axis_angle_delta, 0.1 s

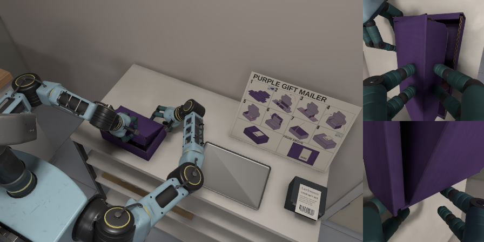R 599 -58 44, -2 71 -71, 1 71 71, 44, tips 19 -30 131, 19 30 131, -19 30 131, -19 -29 131. L 453 -10 134, 49 -1 -87, -87 1 -49, 23, tips 19 22 131, 19 -18 130, -19 -18 130, -19 21 132. Base. Camera -44 -445 1029, 56 24 -80, 44 -90 3

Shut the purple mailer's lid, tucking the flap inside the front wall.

right position: -0.1 0.0 0.0; rotation: 0.55 -0.09 -0.83 0.1; gripper: 4.5; thumb: 0.0 0.0 0.0; index: 0.0 0.1 0.0; middle: 0.0 0.0 0.0; ring: 0.0 0.0 0.0
left position: -0.1 -0.1 -0.8; rotation: -0.05 -1.00 0.00 4.1; gripper: 2.1; thumb: 0.0 -0.1 0.0; index: 0.0 0.0 0.0; middle: 0.0 0.1 0.1; ring: 0.0 -0.2 0.0
base: 0.0 0.0 0.0
